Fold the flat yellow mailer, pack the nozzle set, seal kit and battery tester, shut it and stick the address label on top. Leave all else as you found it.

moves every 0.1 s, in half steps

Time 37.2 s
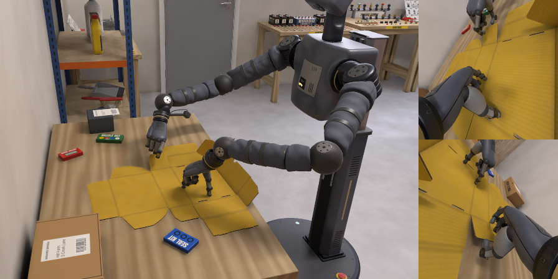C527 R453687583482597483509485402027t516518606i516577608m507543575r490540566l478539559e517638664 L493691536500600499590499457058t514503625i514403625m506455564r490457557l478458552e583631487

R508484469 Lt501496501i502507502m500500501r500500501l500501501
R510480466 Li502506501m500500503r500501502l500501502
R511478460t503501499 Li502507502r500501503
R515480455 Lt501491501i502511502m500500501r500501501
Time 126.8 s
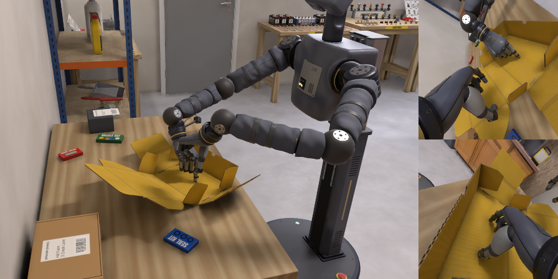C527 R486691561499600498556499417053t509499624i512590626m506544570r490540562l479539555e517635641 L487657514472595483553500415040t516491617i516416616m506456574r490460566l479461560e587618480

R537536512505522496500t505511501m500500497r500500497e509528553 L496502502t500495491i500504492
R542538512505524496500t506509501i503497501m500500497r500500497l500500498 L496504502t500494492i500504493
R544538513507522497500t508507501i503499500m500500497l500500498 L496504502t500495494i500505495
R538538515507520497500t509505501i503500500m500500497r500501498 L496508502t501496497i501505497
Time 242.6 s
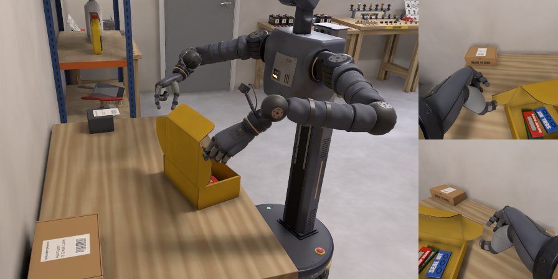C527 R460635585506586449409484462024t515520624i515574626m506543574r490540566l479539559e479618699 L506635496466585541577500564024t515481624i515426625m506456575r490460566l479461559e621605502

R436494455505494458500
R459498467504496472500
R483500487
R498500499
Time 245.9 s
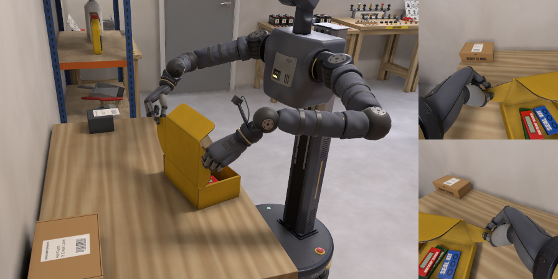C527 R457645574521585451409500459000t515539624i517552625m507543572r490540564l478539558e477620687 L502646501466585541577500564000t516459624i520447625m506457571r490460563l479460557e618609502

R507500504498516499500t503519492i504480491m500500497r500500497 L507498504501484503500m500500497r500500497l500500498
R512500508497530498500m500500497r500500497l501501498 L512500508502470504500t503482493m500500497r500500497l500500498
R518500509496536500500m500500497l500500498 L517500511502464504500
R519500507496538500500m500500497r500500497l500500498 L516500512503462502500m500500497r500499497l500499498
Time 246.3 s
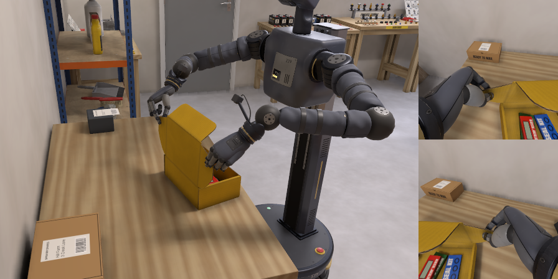C527 R458645575515584447404500473000t515539624i517551625m507544569r490540561l479540555e478622686 L504646502459584536567500574000t514459624i516447625m506456567r490460560l479460554e621609502

R520500506496538500500 L514500516502462504500
R522500502494538498500m500500497r500501497l500501498 L512500519504462505500m500500497l500499498
R526500500493538500500 L511500524504462505500
R532500499493538500500m500500497l500501498e505516458 L511502528503462507500t506482493i504519491m500499498r499499499l500499498
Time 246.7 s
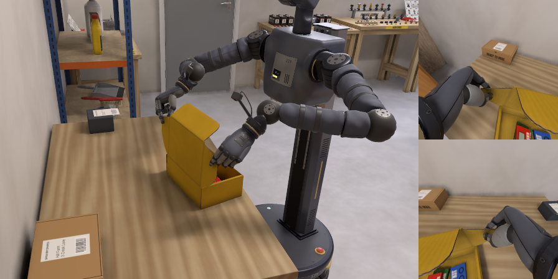C527 R462645576499581442400500501000t513540623i517552625m507544566r490540558l479540553e479627681 L507646504448582525543500590000t513458624i516446626m507456564r490459557l478459552e622611503

R536500492493536500500t506518493m500501498r499501498 L508500536504464509500
R538500484492534502500 L504500543504464509500
R542502479492532502500t509515495m500501499l500501499 L499502547504468509500t508486495r500498499
R542504475492528502500t509513495r500502499 L493502548502472511500t509489495e455522504
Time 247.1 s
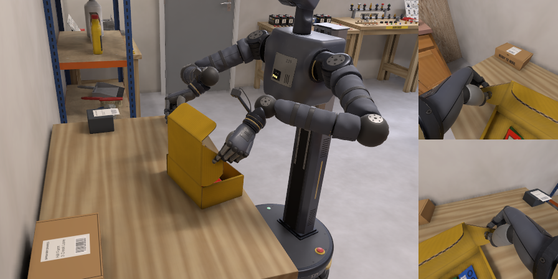C527 R468644575480577440405500531000t512543623i516554626m507545563r490541556l478541551e481630671 L509645511437578508514501599000t513455623i516443626m507455563r490458556l478458551e618616503

R538504474491524504500 L490504546502476511500
R533504471491522504500 L488504542502478508500
R527506472491518504500 L487506539502482508500t504484494
R523508475492514505500 L489506533501486510500
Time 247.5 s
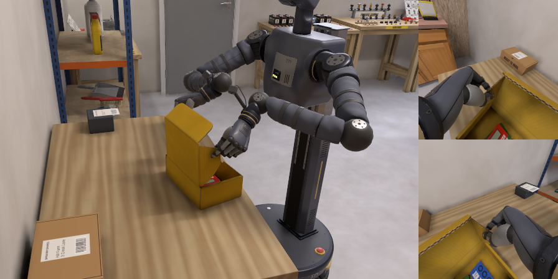C527 R474644571467572439412500547000t516540624i516554626m507545563r490543556l478542551e485634659 L507645518431572497496501600000t517459624i516445626m507455563r490457556l478458551e608620505

R521510485492508505500t502517493e510506478 L496508528501492510500
R521512492491500504500 L503510525501500510500
R524516503490496505500 L511516524501504513500
R529524511487496506500 L520524525500504514500t500485493
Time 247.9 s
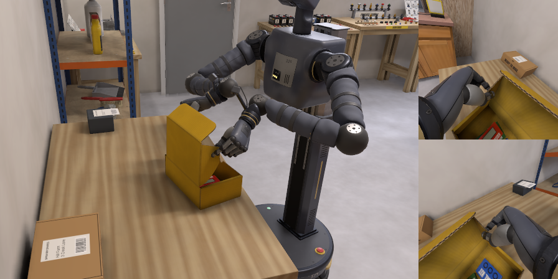C527 R478646570461566436414500552000t518540624i516555626m507545563r490543556l478542551e487636657 L508647521425566493491501600000t518458624i516443626m507455563r490457556l478458551e608624506

R531530515483496508500e518540528 L525530523501504517500
R531536515483496508500e528552534 L527534522502506520500
R528540515485496509500e534558536 L526538519502506520500
R525542513485496509500e536558540 L523542519501504517500
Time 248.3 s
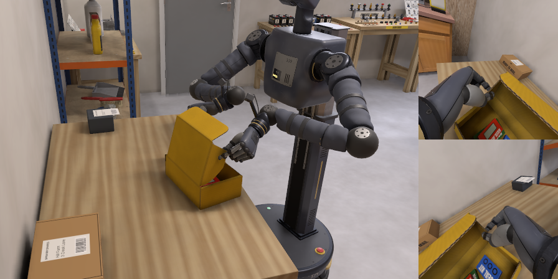C527 R483650574456554428414500552000t517540624i516554626m507545563r490543556l478542551e492646664 L514651524416554492491501600000t517459624i516444626m507455563r490457556l478458551e616627508

R521546511485496509500e540556542 L520546517501504517500
R518548509484496506500e543552541 L518548516501504517500e539532517
R517548506486496508500e543548541 L515548514502504515500e542540524
R516546505486496508500e544544540 L511548512502504515500e538540526
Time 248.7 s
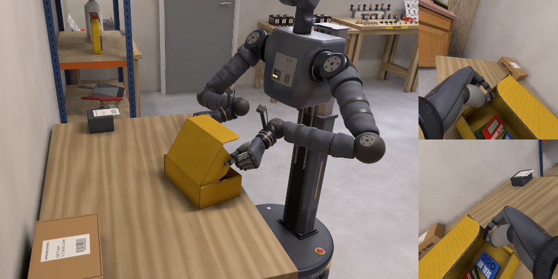C527 R487657577453543423414500552000t516539624i516554626m507545563r490543556l478542551e501657672 L518657527410543491491502600000t516459624i516444626m507455563r490457556l478458551e624634511

R514544504486496508500e543540537 L510546511502506515500e534534524
R510540504490496505500e539534532 L508542510501506513500e530530524
R506528499496496502500e525520521 L503530507t501482493i504522490e518518516
R500514496500496500500
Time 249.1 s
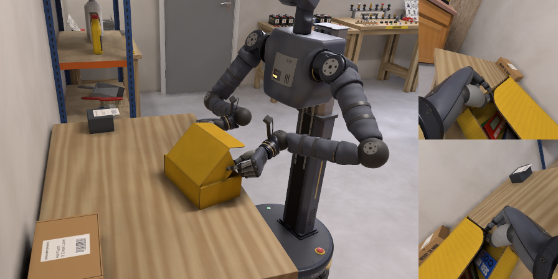C527 R489663579451533419414500552000t515539624i516553626m507545563r490543556l478542551e508663678 L521664528406532492492501600000t515460624i516445626m507455563r490457556l478458551e630640516

R500508493
hold
Rt501515495i503483494
Rt500505498i501494498
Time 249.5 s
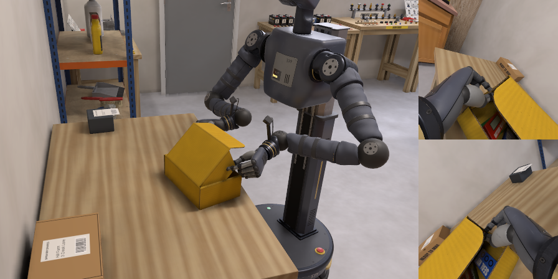C527 R489664579451532419414500552000t515538624i516553626m507545563r490543556l478542551e509663678 L521664528405532492492501600000t515460624i517445626m507455563r490457556l478458551e630640516

Rt500499500i500501500 L496508502502504497500
Rt500498500i499502500
Rt500498500i499503500
Rt500496500i500504500 L496508502
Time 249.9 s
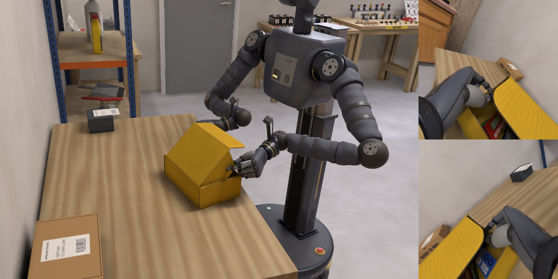C527 R490664579452532418414500551000t515536624i516556626m507545563r490543556l478542551e509663678 L521664528405532492492501600000t515460624i517445626m507455563r490457556l478458551e630640516

Rt500490500i499511499m500498503r500498504l501498502
Rt500493500i499512498m500497505l500499503
Ri499511498m500499507r500498507l501498506 Lt502482493
Ri500503500r500500504l500500504
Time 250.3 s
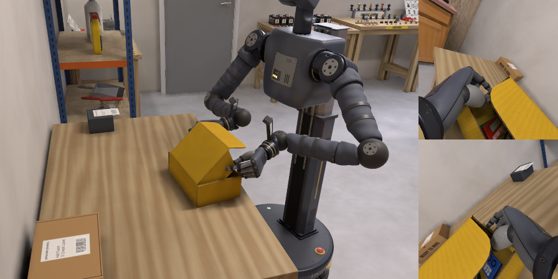C527 R489665578453533418413500550013t515528624i515569624m507543569r490541561l478540555e508663678 L521664528405532492492501600000t515460624i518446625m507455563r490457556l478458551e630640516

R502500501t500498500m500500504r500500503l500499502
R509498508i500498501m500500502r500500502l500500502e515512510
R518496516t500497500i500499500m500500502r500500502e531522518
R529494525m500500502r500500502e542526524 Lt503481493i503520491
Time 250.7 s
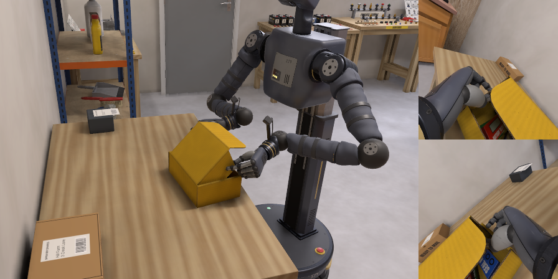C527 R492664581453533418413500550014t515526624i515568625m507543572r490541564l478540558e512665680 L521664528405532493493501600000t516460624i518446625m507455563r490457556l478458551e630640516

R530492531500498500500i500501500r500500502l500500502e539520532
R512492541507488497500m499501502
R488490552513476494500t500498500i500503500r500499501
R466488561517470492500l501499501
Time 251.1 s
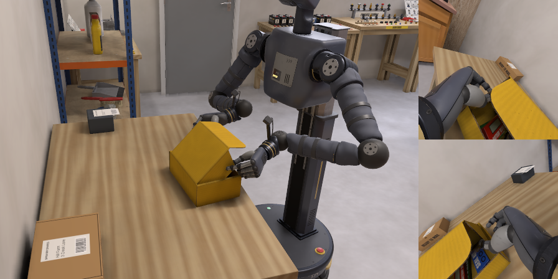C527 R495662588461538416409500542022t516519625i515569625m506543574r490541566l478540559e513665691 L521664529405532493493501600000t516461624i517448625m507455563r490457556l478458551e630640516

R454480561521470492500t499503499e437430600
R464466534525470494500e434428560
R478454505530470498500
R486442489537466498500
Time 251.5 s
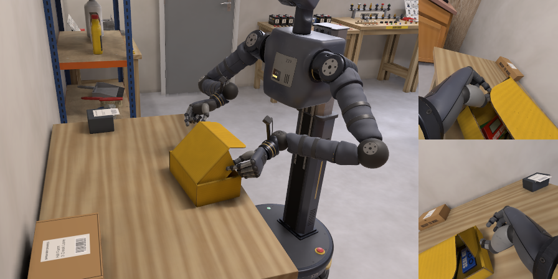C527 R488655596484557420402497518020t515523624i515571625m506544574r490540566l479539560e500652704 L521664528405532493493501600000t516461624i516447625m507455563r490457556l478458551e630640516

R485434486543460499500
R488432481546456498500e426416467
R492434471546456498500t500498500i499502500e431416449
R505442456546456498500
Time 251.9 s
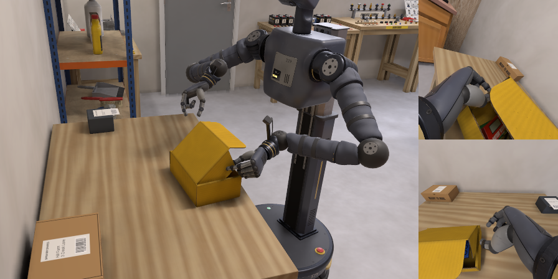C527 R486643592503578437401496490020t515522624i515571625m506544574r490540566l479539560e485635697 L521664528405532493493501600000t516461624i516447625m507455563r490457556l478458551e630640516

R518452438546456498500t500495500i500505500
R530470422540460500500
R541486413533466500500t500496500i500504500
R547498407529472499500t500496500i500503500e497466377
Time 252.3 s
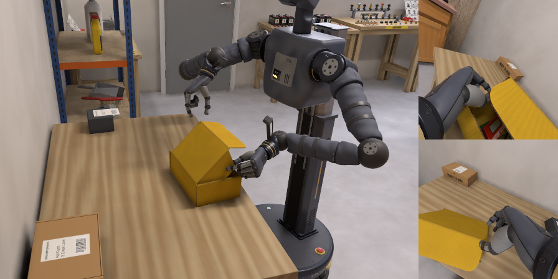C527 R494637576519593469409505460028t515517624i515576625m506544574r490540566l479539560e479625673 L521664528405532493493501600000t516461624i516447625m507455563r490457556l478458551e630640516

R546502409525476502500t500496500i499503500e509464382
R544508416522478502500t501496500i500504500e516470396
R541514429518482502500t500497500e518470416
R531526451510488504500e513484449
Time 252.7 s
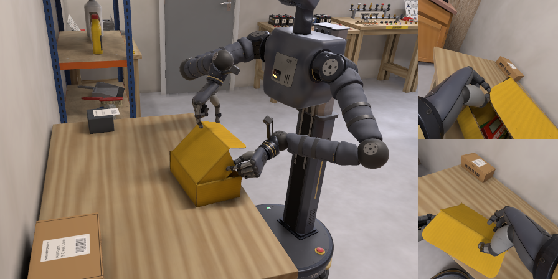C527 R503639560521597487415511448034t515513624i515580625m506544574r490540566l479539560e481617650 L521664528405532493493501600000t516461624i516447625m507455563r490457556l478458551e630640516

R522536473501494506500t500499500
R515544491497498508500
R511542498496500507500
R506528499 Lt502480492i504518492
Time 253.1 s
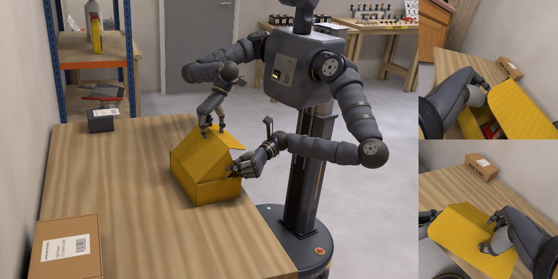C527 R506647558516598486416506446035t515513624i515581625m506544574r490540566l479539560e483620647 L521665528406532493493501600000t516461624i516447625m507455563r490457556l478458551e630640516

R503512499499500502500
R500502500
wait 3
Lt501490497i502510497
Lt500501500i500501500
Lt500502500i500499500
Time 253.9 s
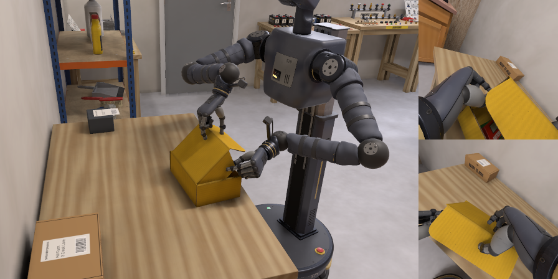C527 R506648558516598486416506446035t515512624i515581625m506544574r490540566l479539560e484621648 L521665528406532493493501600000t516462624i516446626m507455563r490457556l478458551e630640516

Rt500501501 Lt500503500i500497500
Lt500503499i500496499
Lt500507500i499491500m500500502r500501502l500501501
Rt500501500 Lt499508500i498489499m500503504r500504504l501503503
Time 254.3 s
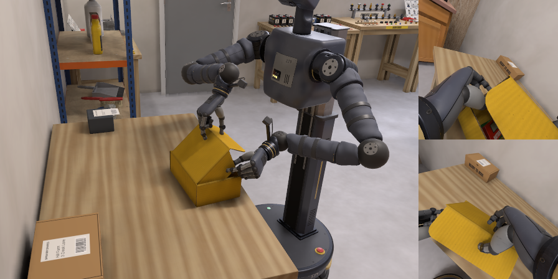C527 R506648558516598486416506446035t515512625i515581625m506544574r490540566l479539560e483621648 L520665529406533494493500600004t516467624i516440625m507456564r490457557l478458551e630640516

Li499492500m500501507r500501505l500501504
Lm500500504r500501503l501502504
Lm500500503r500499505l501501506
L505500503t500502500i500499500m500500502l501501504
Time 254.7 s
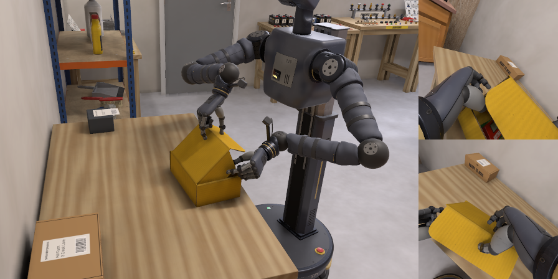C527 R506648558516598486416506446035t515512625i515581625m506544574r490540566l479539560e484621648 L521665528406533494494500600011t515472624i515434625m507457569r490459562l479461557e630640516

Rt500501499 L516498508l500500504e518506509
L529494514t500503500i500498500m500500502r500500502e533510516
Rt500502499 L540492516m500500502e541506517
L543490504499504497500m500500502r500501501e550482503
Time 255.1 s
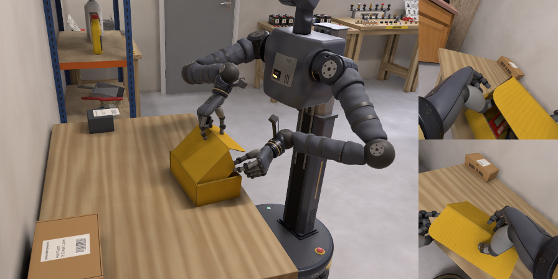C527 R506648558516598486416506446035t515512624i515581625m506544574r490540566l479539560e484621648 L526664531406533494494500600014t515474624i515432625m507457571r490459565l478461560e636641518

L543492480500514488500m500500502r500501501e562440485
R502504501498500503500 L541488457499524483500t500503500i499498500e564396470
R505510503495500508500 L539484439500528478500m499499502
R507514504492500512500t500502501 L519482434497528475500i500498500
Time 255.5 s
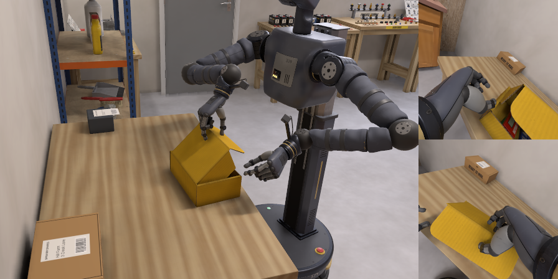C527 R507649558512598483416501446034t515513624i515581625m506544574r490540566l479539560e484621648 L536662522412546509511501599018t515477624i515430625m506457574r490460566l478461560e649622513

R508516505491500514500 L492486438494530472500
R507516507491500514500 L470490443492532469500
R506516506491500514500t499501500 L461490442488534466500
R505512503492500512500t499500500 L455490443488536466500t501503500i500498500
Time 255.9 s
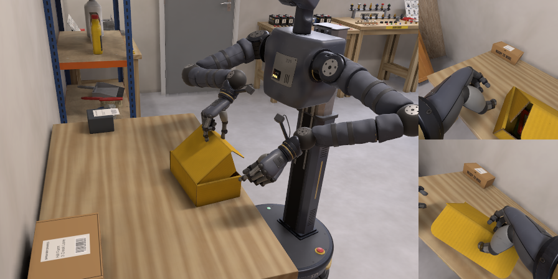C527 R508652559503597477416490446033t516514625i515581625m506544574r490540566l479539560e484624650 L530660510429566524534502594019t515477624i515429625m506456574r490460566l478461560e650609510

R503508502t498500500 L447492450488536466500e454508483
L436492459485534467500t500502500e434514477
L428494468484534469500t500504500i500496500e420522477
L421496478485532471500
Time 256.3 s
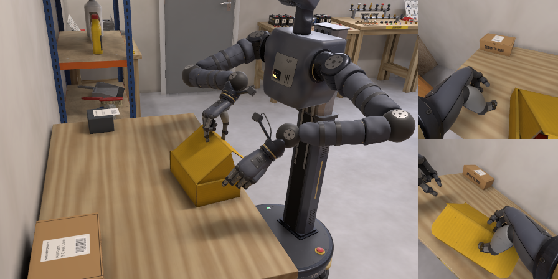C527 R509652559501597476416488446034t515513625i515581625m506544574r490540566l479539560e484624650 L517659502453582532557501582025t515481624i516426625m506456574r490460566l478461560e637611506

L419496486487530475500t500506500i500494500
Rt498500500 L419496489485528479500
L421498490484526480500t500506500i500494500
L422500493484524480500
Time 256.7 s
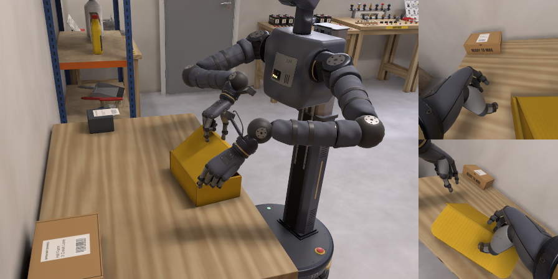C527 R509652559501597476416488446034t515513625i515581625m506544574r490540566l479539560e484624650 L501659499473591531572498569034t515487624i515419625m506456574r490460566l478461560e616616504

L417500500485526479500t500506500i499494500
Rt498500499 L413504511485526479500
L412510534482526479500t500504500i500496500
L416518561481526481500e391490533
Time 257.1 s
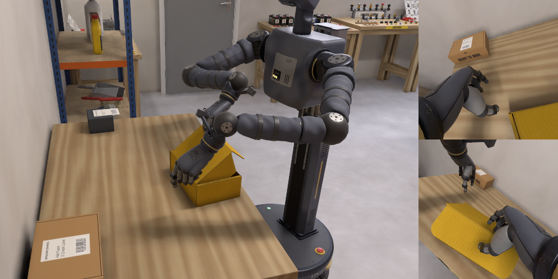C527 R508652559501597476416488446035t515512624i515581625m506544574r490540566l479539560e484624650 L484661503493597524583492555042t515492624i515414625m506456574r490460566l478461560e591616507

L423524579484524485500t500503500i500498500
L431528586484520488500t500502500
L446536582486516491500i500498500
L466546564490512494500i500499500
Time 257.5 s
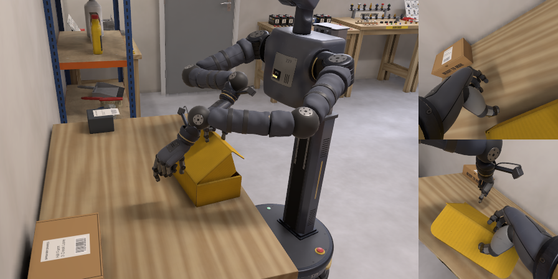C527 R508652559501597476416488446035t515512624i515581625m506544574r490540566l479539560e484624650 L471668520504599514590490543045t515494624i515412625m506456574r490460566l478461560e572616516

Rt499501501 L488554542495508497500
L505556522
L511546509500500500500
L508526503
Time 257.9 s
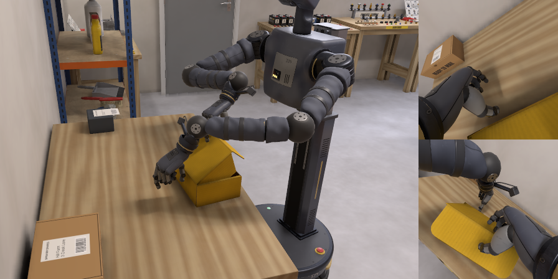C527 R508652559501597476416488446035t515512625i515581625m506544574r490540566l479539560e484624650 L471678524506599512590489541045t515494624i515412625m506456574r490460566l478461560e570621519

hold
hold
hold
R515504507498514503500 L501500529500514500500e501494498
R525504513496526507500t500501500i500499500 L502500553500526500500
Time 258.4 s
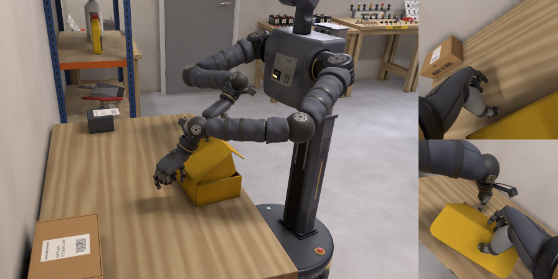C527 R508652559501597476416488447035t515512625i515581625m506544574r490540566l479539560e485625649 L471679525506599512591489541045t515494624i515412625m506456574r490460566l478461560e571621519

R523506512493520515500t501505499i500494499m500500499r500500499l500501499 L504498543500520500500
R511508505490508522500t501507499i500491499m501500497r500500497l500500498e505496484 L502498515500508500500
R503510502489502524500l500500497e502496494
R500508500488500523500t501507500i501492500m500500497l500500497e502500497
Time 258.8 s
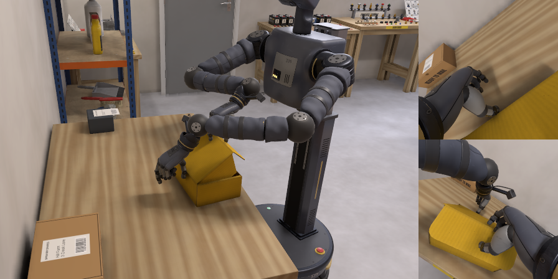C527 R511653561485594470413473459030t515515624i515578625m506544572r490540564l479539558e487626645 L472678532508599511595489529044t515494624i515412625m506456574r490460566l478461560e570621519

R500508500489500521500t501507500i501492500m500500497r500501498 Lt500501500
R500508500492500521500r500501498l500501498
R500508500492500521500t500507499i500492499m500500498r500501498
R498508499492500521500t500507499m500500498r500500498
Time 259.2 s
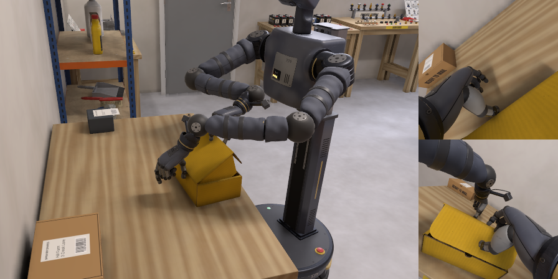C527 R511655561471588463418457462027t515517625i515575625m506544569r490541561l478540556e487626644 L472678532508599511595489529044t515494624i515412625m506456574r490460566l478461560e570621519

R497508498489500521500t500505499i500495499m499500500r499500500
R497510498489500521500t500502500i500498500m500500504r500500502l500500502
R498508499490500522500t499500500i500501500m500500506r500500505 Lt501502500
R497508498490500522500t500501500i500499500l501499504
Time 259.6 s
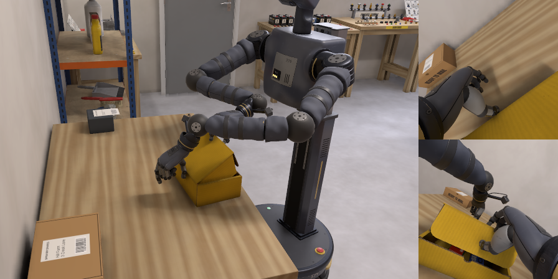C527 R511655560458580457426442465025t515519624i515574625m506543572r490541563l478540557e489627643 L472678532508599511595489529044t515494624i515412625m506456574r490460566l478461560e570621519

R495508497490500522500t500506499i501495499m500500501r500500502l501499502
R494508498490500522500t501507499i501493499m500500498r500500498l501500499e511524502
R494510498487500527500m500500497e517542511
R496516500484500533500m500500497r500500497e522552514
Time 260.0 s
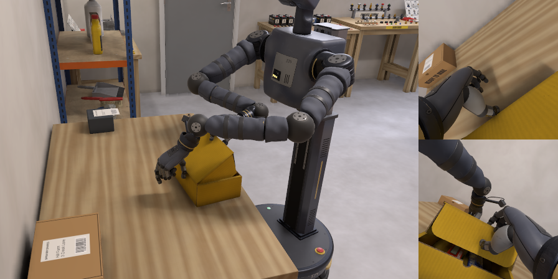C527 R510656560447570452436430469022t515520624i516572625m506544572r490541564l479539558e491632643 L472678532508599511595489529045t515494624i515412625m506456574r490460566l478461560e570621519

R503528502484500533500l500500499e527556513
R511540505486500529500t500504500e532556513
R513542506492500521500e531552515
R511536505t500504500i500494500e528546520 Lt500502500
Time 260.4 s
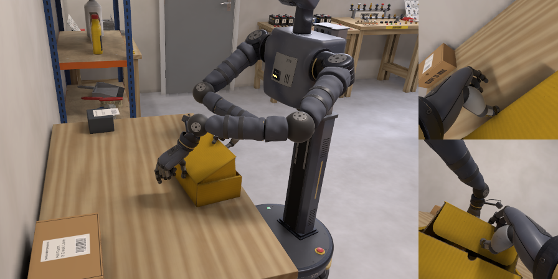C527 R512662561434550445453414478020t515523624i516571625m506544570r490540562l479540556e497643646 L472678532508599511595489529045t515494624i515412625m506456574r490460566l478461560e570621519

R505520503503500495500e520540525 Lt500502500
R502504501509500482500m500500499r500501499l500500499e513530527
R500498500513500475500t501505499e512528526
R497496501513500473500t501504499i501495499e514528526
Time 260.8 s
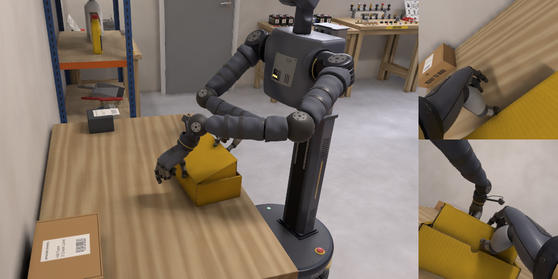C527 R513664561439559448445420474021t515522624i515572625m506543569r490541561l479540556e500650651 L472678532508599511595489529045t515495624i515412625m506456574r490460566l478461560e570621519

R499496502513500473500t500501500i500498500r500499500e518528523
R499496502514500474500t500499500i500501500m500500501r500499501l500500501e520526517
R502500501515500472500t499497500i500502500
R503504502516500467500t500499500i500501500
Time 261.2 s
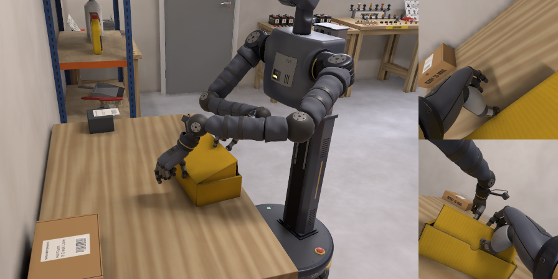C527 R514663562450573453433434468021t515522624i515573626m506543569r490540562l478540556e503655655 L472678532508599511595489529046t515495624i515412625m506456574r490460566l478461560e570621519

R505510503515500465500t500498500i500500499 Lt501502499
R507514504516500463500t500495500i500503500 Lt502502499
R508520505518500464500t500494500i500504500m500500502r500500502l501500501
R510522504517500466500i500504500m500500503l500500502e509504496 Lt502502500
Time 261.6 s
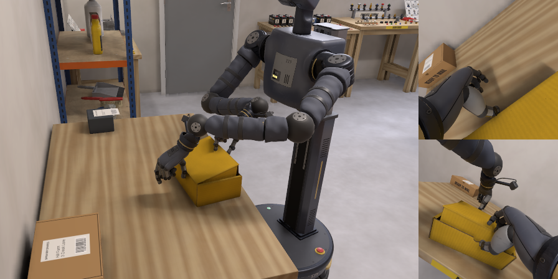C527 R516666563474590464417460461028t515517624i515578625m506543570r490540563l478540556e506657655 L472678532508599511595489529045t516494624i515412625m506456574r490460566l478461560e570621519

R510526504516500467500t500495500i500505500m500500503 Lt502502500
R507524504514500471500t500496501i500505500m500500503r500500502l500500502
R505522503511500476500t500496500i500504500 Lt502502500
R503518502508500484500
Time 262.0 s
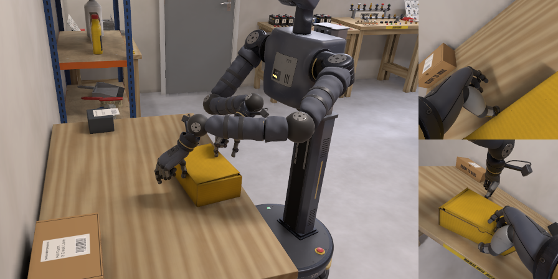C527 R519671564493596473411482458037t515512625i515585625m506543574r490540565l478539559e508658655 L472678532508599511595489529045t516495624i515412625m506456574r490460566l478461560e570621519

R502516501
R500516500502500497500t500499500i500498500
hold
Ri500496500
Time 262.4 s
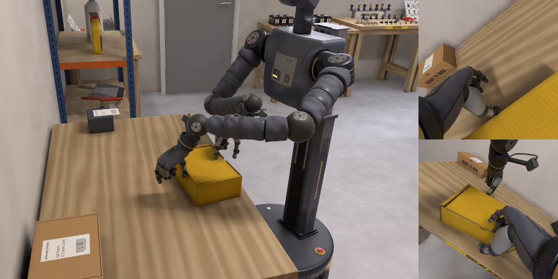C527 R519673564496597475411485457039t515511624i515587625m506543574r490540566l478539559e508659655 L472678532508599511595489529045t517495624i515412625m506456574r490460566l478461560e570621519

hold
Ri500494500
Ri500494501
Ri500493501
R499506502i500492501 L500498500
R499482502i501492500 L496474500
R494456506501502498500t500501500i500493500 L493446496t499498501i500502501
